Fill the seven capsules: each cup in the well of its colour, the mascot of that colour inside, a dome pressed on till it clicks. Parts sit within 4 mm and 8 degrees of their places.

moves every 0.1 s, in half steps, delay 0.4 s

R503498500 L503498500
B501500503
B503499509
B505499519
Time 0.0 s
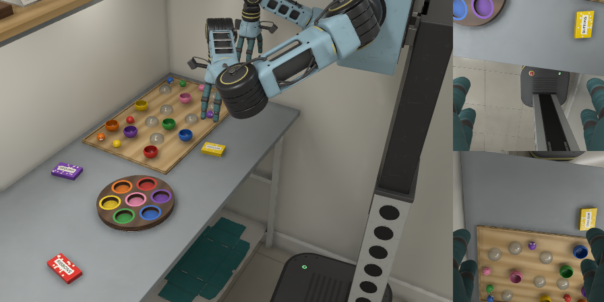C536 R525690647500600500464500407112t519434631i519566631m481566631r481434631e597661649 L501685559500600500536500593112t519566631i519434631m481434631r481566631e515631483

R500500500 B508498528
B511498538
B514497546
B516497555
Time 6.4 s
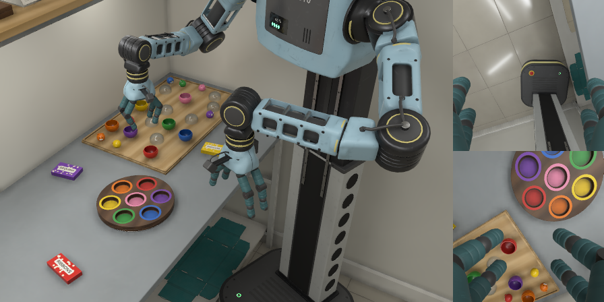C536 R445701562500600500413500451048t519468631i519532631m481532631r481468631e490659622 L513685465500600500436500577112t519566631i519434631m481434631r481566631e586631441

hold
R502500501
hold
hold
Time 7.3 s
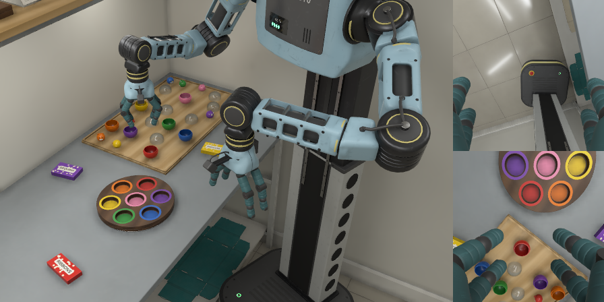C536 R445702564500600500402500478048t519468631i519532631m481532631r481468631e494662620 L513685465500600500436500577112t519566631i519434631m481434631r481566631e586631441

hold
R504498501
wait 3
R502498501
R502502501 L502502501
R502510501e498512499 L502510501e500512500
R502524501e498524499 L502524501e500524500
R502538501e498540499 L502540501e500540500
R502554501e501550498 L502554501e499552502
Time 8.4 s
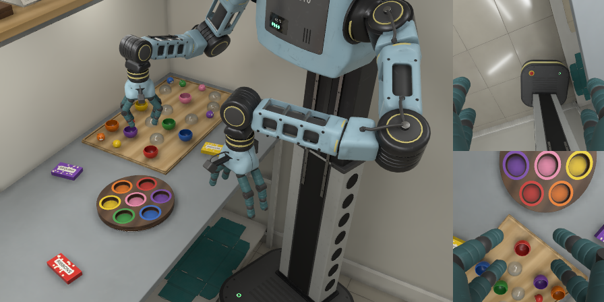C536 R445702564500600500402500478048t519468631i519532631m481532631r481468631e494662621 L513685465500600500436500577112t519566631i519434631m481434631r481566631e586631441

R502564501e501556498 L502564501e499558502
R502566501e501558498 L502566501e499560502
R502562501e501558498 L504562501e500560500
R502556501e498558499 L504556501e500558500
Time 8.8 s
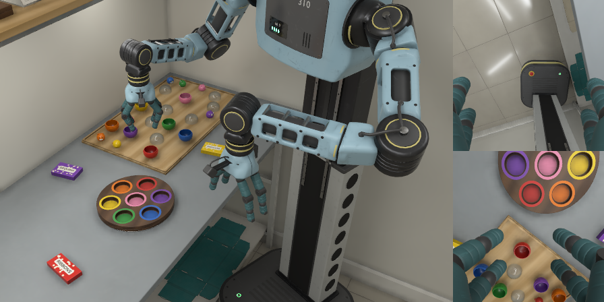C536 R445706564500600500402500478048t519468631i519532631m481532631r481468631e494665621 L513689465500600500436500577112t519566631i519434631m481434631r481566631e586633441

R502554501e498558499 L504554501e500558500
R502554501e498558499 L502556501e498558499
R502556501e498558499 L502556501e497558500
R502558501e498558499 L502558501e497558500
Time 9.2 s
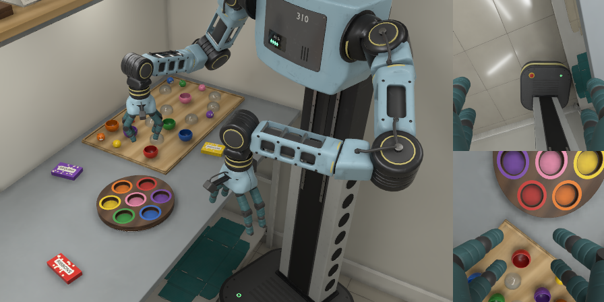C536 R445717564500600500402500478048t519468631i519532631m481532631r481468631e495676621 L513701465500600500436500577112t519566631i519434631m481434631r481566631e586645441

R503556500e498558499 L502556501e498558499
R503558500e498558499 L502558501e500558500
R503554500e498558499 L502554501e498558499
R502556501e498558499 L502556501e500558500
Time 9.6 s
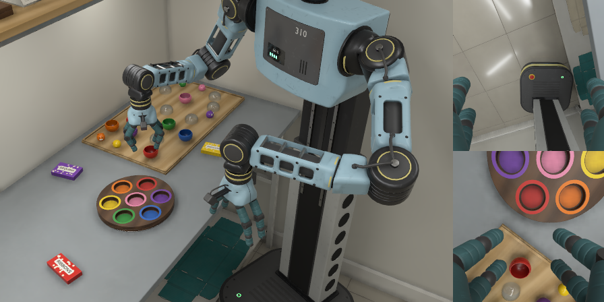C536 R445726564500600500402500478048t519468631i519532631m481532631r481468631e495685621 L513709465500600500436500577112t519566631i519434631m481434631r481566631e586654441

R502556501e498558499 L502556501e500558500
R502554501e498558499 L502554501e498558499
R502546501e497558498 L502548501e498556499
R502534501e497548498 L502534501e498544499
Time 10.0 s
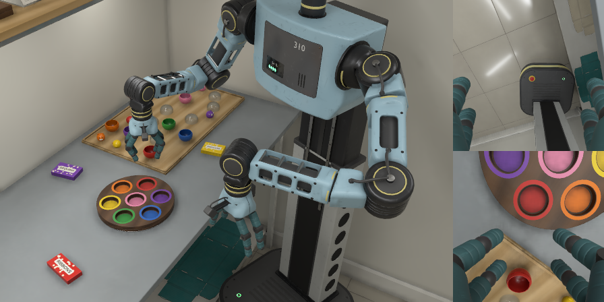C536 R445735564500600500402500478048t519468631i519532631m481532631r481468631e495694621 L513718465500600500436500577112t519566631i519434631m481434631r481566631e586663441

hold
hold
hold
hold
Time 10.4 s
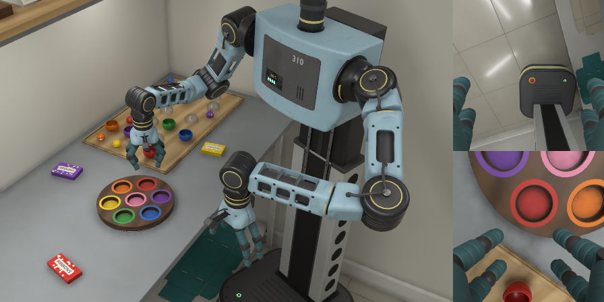C536 R445742564500600500402500478048t519468631i519532631m481532631r481468631e494703621 L513726465500600500436500577112t519566631i519434631m481434631r481566631e586671441

R501500513
R500500527
R498498550
R499496570
R497494594
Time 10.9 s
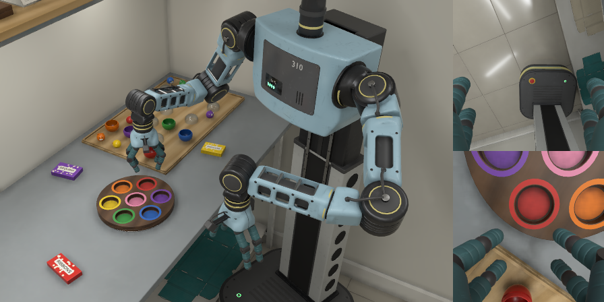C536 R445744564500600500402500478048t519468631i519532631m481532631r481468631e494704621 L513727465500600500436500577112t519566631i519434631m481434631r481566631e586673441

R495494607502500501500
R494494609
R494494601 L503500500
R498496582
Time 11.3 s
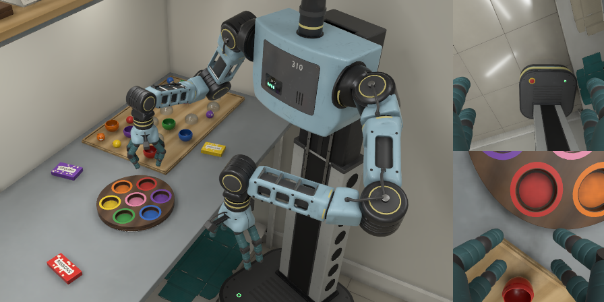C536 R444743572500600500402500478048t519468631i519532631m481532631r481468631e498702627 L513727465500600500436500577112t519566631i519434631m481434631r481566631e586673441

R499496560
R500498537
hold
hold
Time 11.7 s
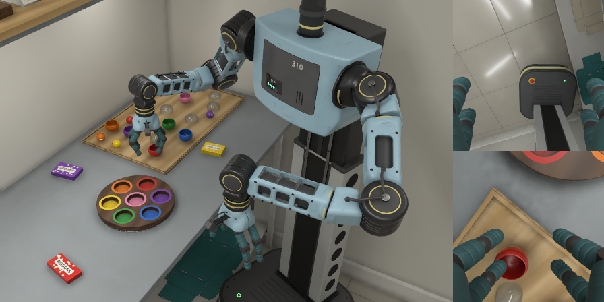C536 R443742588500600499402500478048t519468631i519532631m481532631r481468631e504698635 L513727465500600500436500577112t519566631i519434631m481434631r481566631e586673441

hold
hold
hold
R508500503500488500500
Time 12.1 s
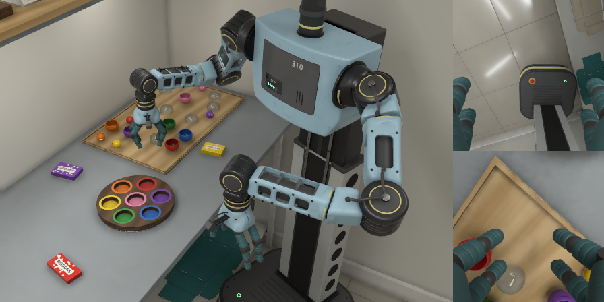C536 R443742594500600500402500478048t519468631i519532631m481532631r481468631e505697637 L513727465500600500436500577112t519566631i519434631m481434631r481566631e586673441

R513502507500474500500
R522504513500464500500
R532508520500458500500
R543510526500458500500
R550512530500456500500
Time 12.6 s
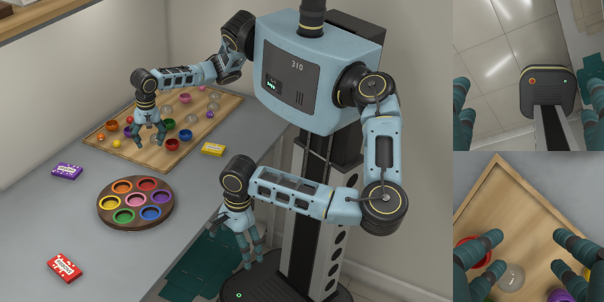C536 R443742595500600500404500474048t519468631i519532631m481532631r481468631e506696638 L513727465500600500436500577112t519566631i519434631m481434631r481566631e586673441

R553514533500456500500
R554514534500458500500
R551514532500458500500
R546512528500458500500
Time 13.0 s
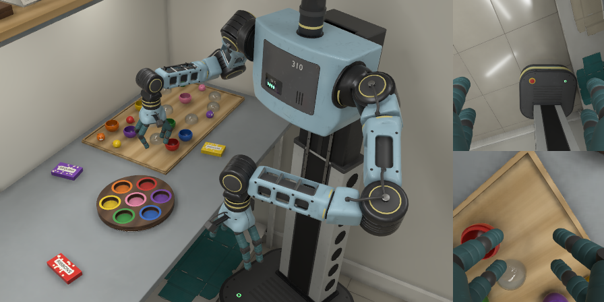C536 R449744598500600500412500453048t519468631i519532631m481532631r481468631e511693643 L513727465500600500436500577112t519566631i519434631m481434631r481566631e586673441

R535508523501456498500
R527506517501458498500
R516504512501470498500
hold
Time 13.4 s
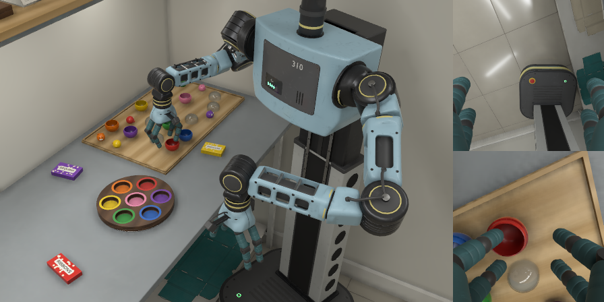C536 R456746603499600500425499434048t519468631i519532631m481532631r481468631e519687648 L513727465500600500436500577112t519566631i519434631m481434631r481566631e586673441

hold
hold
hold
R506510499
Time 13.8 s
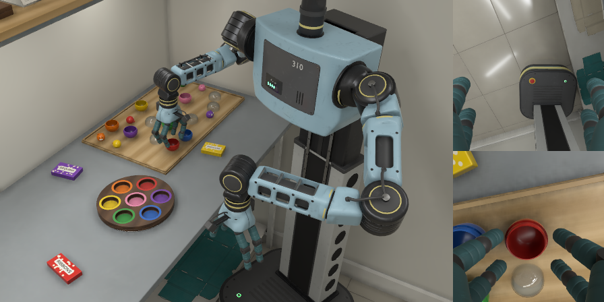C536 R459747605500600500438500421048t519468631i519532631m481532631r481468631e521684650 L513727465500600500436500577112t519566631i519434631m481434631r481566631e586673441

R510520497
R510526497
R506524499499500502500
R503516500
hold
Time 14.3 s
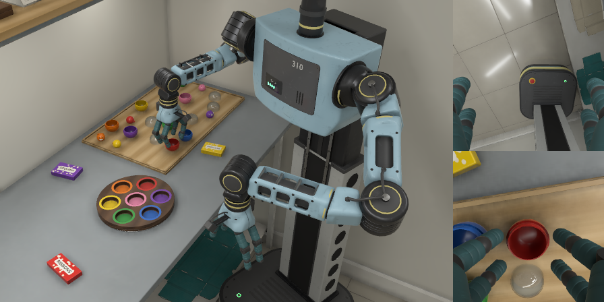C536 R460748605500600500439501421048t519468631i519532631m481532631r481468631e521684650 L513727465500600500436500577112t519566631i519434631m481434631r481566631e586673441

hold
hold
hold
Rt500511500i500489500m500489500r500511500
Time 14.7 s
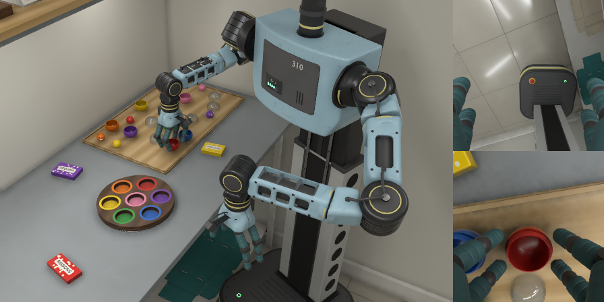C536 R460751605500600500439500421048t519468631i519532631m481532631r481468631e521684650 L513727465500600500436500577112t519566631i519434631m481434631r481566631e586673441

Rt500503500i500495500m500495500r500505500
Rt500504500
Rt500502500i500499500m500499500r500501500
Rt500506499i500494499m500494499r500506499
Rt500505499
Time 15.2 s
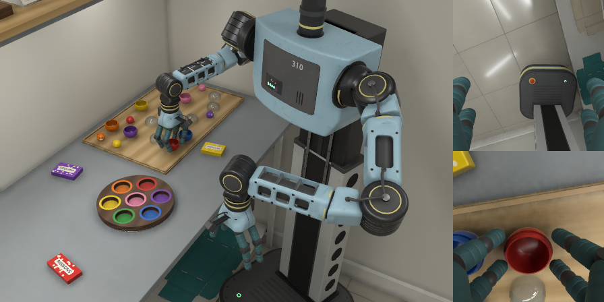C536 R460752605500600500439500421037t519473631i519527631m481527631r481473631e521684650 L513727465500600500436500577112t519566631i519434631m481434631r481566631e586673441

R502492501
R502478501i500494499m500494499r500505499
R502464501t500503499
R503452500r500506499
R502452494500506500500
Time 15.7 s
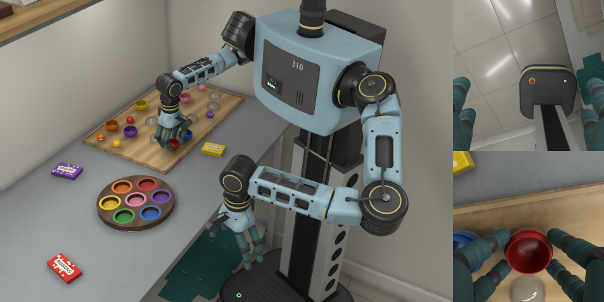C536 R460752605500600500439500421034t519475631i519526631m481526631r481474631e521684650 L513727465500600500436500577112t519566631i519434631m481434631r481566631e586673441

R496462482500516500500
R490474463500526500500t500504499i500494498m500494498
R481488440500532500500r500506498
R474494415500536500500
